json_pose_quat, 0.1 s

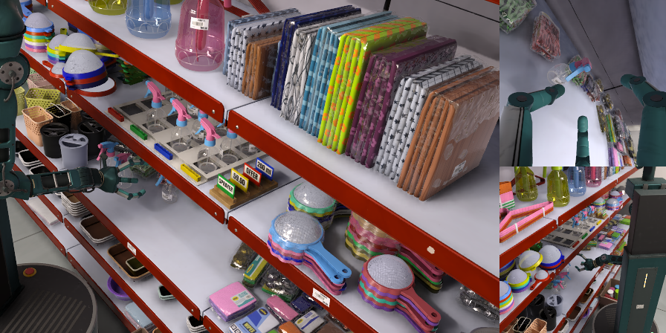R 301 345 144, 71 65 -29, 69 -53 50, 86, tips 0 -41 152, 63 37 152, -35 20 153. Base. Camera 940 -1126 1315, -14 82 -56, 96 25 12
{"arm": {"position": [0.301, 0.345, 0.144], "rotation": [0.058, -0.642, -0.483, -0.593], "gripper": 0.086, "thumb": [0.000, -0.041, 0.152], "index": [0.063, 0.037, 0.152], "middle": [-0.035, 0.020, 0.153]}, "base": [0.000, 0.000, 0.000]}

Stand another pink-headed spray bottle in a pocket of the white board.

{"arm": {"position": [0.313, 0.376, 0.123], "rotation": [0.101, -0.607, -0.513, -0.599], "index": [0.064, 0.036, 0.152]}}
